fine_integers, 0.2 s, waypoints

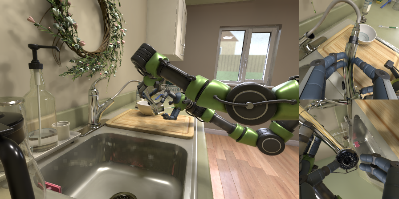R 731 -36 303, 55 81 -21, -27 -6 -96, 43, tips 0 -30 129, 12 31 132, -12 29 131. L 817 -66 356, 47 -53 -70, -74 -67 1, 20, tips 0 20 145, 12 -18 146, -12 -18 146. Camera 538 607 468, 36 -91 -18, -93 -37 4
73092,-3626,30290,-16526,6861,-2982,4299,0,-2981,12883,1151,3132,13156,-1152,2924,13075,81675,-6597,35586,24164,-10582,9990,2032,0,1959,14482,1151,-1760,14589,-1152,-1805,14585

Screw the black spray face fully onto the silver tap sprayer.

73140,-3792,30538,-18132,1844,-7241,4075,0,-2884,12875,1152,3163,13050,-1151,2782,13054,81651,-6566,35647,24162,-10592,9993,539,0,-934,13126,1151,786,13415,-1151,962,13266
